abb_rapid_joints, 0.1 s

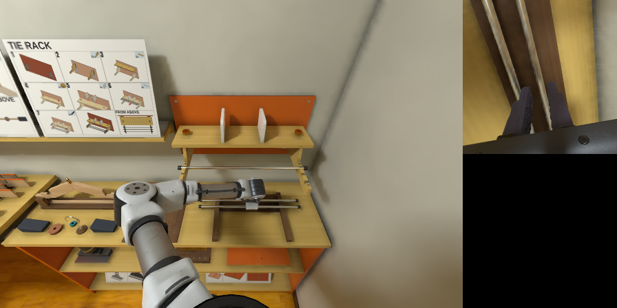R joints -45 85 112 112 -47 -66 9, 767 -81 48, 47 0 -88, 88 0 47, 20. Torso joints 685. Base. Head 0 39. Camera 256 0 732, 78 0 -63, 0 -100 0
MoveAbsJ [-44.6,84.8,111.6,112.1,-47.5,-65.5,8.7], vmax, fine, tool0;
g_MoveTo 20.0;
Set_torso [685.1];
Set_base [0.0,0.0,0.0];
Set_head [0.0,39.1];

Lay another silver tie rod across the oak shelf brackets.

MoveAbsJ [-43.6,83.1,112.7,108.7,-46.2,-63.8,9.5], vmax, fine, tool0;
